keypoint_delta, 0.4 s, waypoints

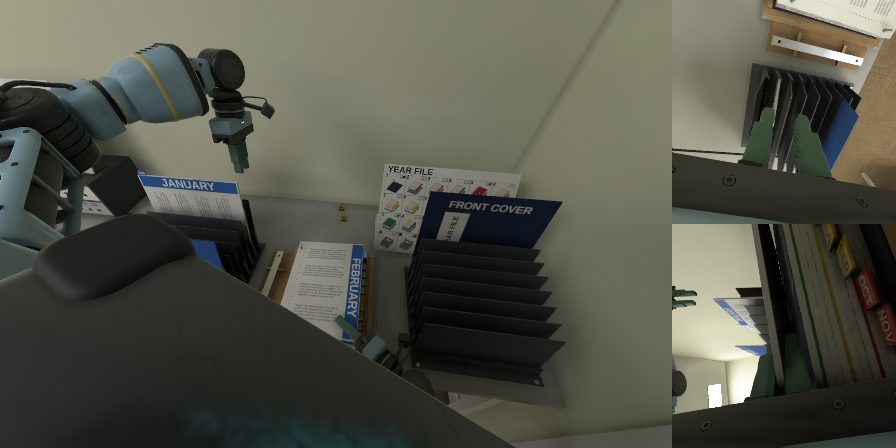R 11 595 247, -68 6 73, 8 100 -1, 5. L -242 329 538, -3 99 -15, -13 -16 -98, 21. Base. Head 30 45. Camera 681, 0 71 71, 100 0 0

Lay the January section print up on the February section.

R500500500501504500500494500 L361508526502501498502501498
